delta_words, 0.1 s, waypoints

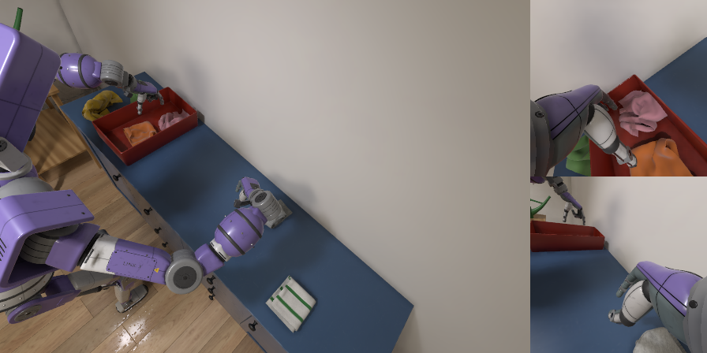R 38 862 460, -34 94 7, -1 -8 100, 16, tips 15 25 124, 15 69 125, 6 44 74, -10 40 66. L -356 857 855, -2 100 -3, -70 -4 -72, 63, tips 15 7 124, 15 -99 125, 6 -44 74, -10 -40 66. Base. Camera 1000, 14 83 53, 99 -16 0

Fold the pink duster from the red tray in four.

R right 0 cw 1 tipright 1 open 1t500500500i500501500m500500500r500500500 L right 5 down 9 away 8 ccw 1 close 22t500484500i500519500m500500500r500500499 B500500500
